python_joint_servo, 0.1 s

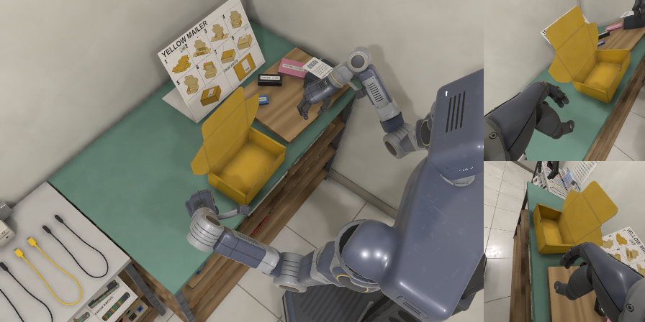R joints 49 34 -31 99 57 -103 -46, 463 -251 945, 2 4 -100, 59 80 5, 36, tips 15 22 124, 23 72 126, 7 72 125, -10 40 66, -22 39 59. L joints 12 28 14 102 35 -106 -35, 486 234 953, 1 -21 -98, -87 49 -11, 36, tips 15 -21 124, 23 -72 125, 6 -72 125, -10 -40 66, -22 -40 59. Torso joints 591. Base. Camera 97 577 2039, 33 -41 -85, -78 -63 0
right.servo_j([0.848, 0.593, -0.545, 1.726, 0.994, -1.803, -0.809])
right.gripper.move(0.036)
right.move_thumb(0.015, 0.022, 0.124)
right.move_index(0.023, 0.072, 0.126)
right.move_middle(0.007, 0.072, 0.125)
right.move_ring(-0.010, 0.040, 0.066)
right.move_little(-0.022, 0.039, 0.059)
left.servo_j([0.216, 0.490, 0.250, 1.776, 0.616, -1.848, -0.618])
left.gripper.move(0.036)
left.move_thumb(0.015, -0.021, 0.124)
left.move_index(0.023, -0.072, 0.125)
left.move_middle(0.006, -0.072, 0.125)
left.move_ring(-0.010, -0.040, 0.066)
left.move_little(-0.022, -0.040, 0.059)
torso.move(0.591)
base.move(0.000, 0.000, 0.000)

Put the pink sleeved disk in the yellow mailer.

right.servo_j([0.913, 0.574, -0.525, 1.808, 0.930, -1.856, -0.733])
right.move_thumb(0.015, 0.021, 0.124)
right.move_little(-0.021, 0.039, 0.058)
left.servo_j([0.242, 0.482, 0.275, 1.856, 0.525, -1.874, -0.469])
left.move_thumb(0.015, -0.022, 0.124)
left.move_index(0.023, -0.071, 0.125)
